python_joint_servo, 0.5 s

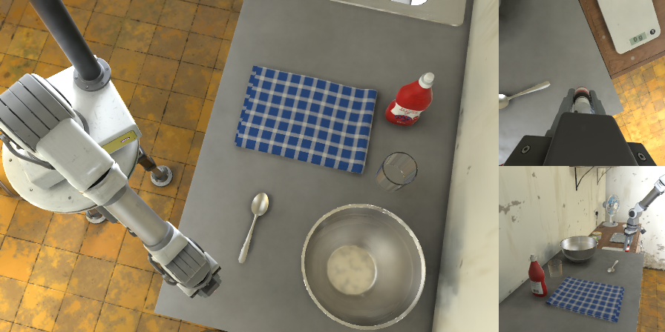R joints -16 28 -1 110 0 31 1, 496 133 74, 17 4 -98, 25 -97 0, 28. Torso joints 339. Camera 596 167 1174, -25 16 -96, 52 85 0
arm.servo_j([-0.284, 0.491, -0.013, 1.926, 0.004, 0.547, 0.014])
arm.gripper.move(0.028)
torso.move(0.339)

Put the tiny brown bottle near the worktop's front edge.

arm.servo_j([-0.204, 0.468, -0.022, 2.132, 0.029, 0.365, -0.021])
arm.gripper.move(0.016)
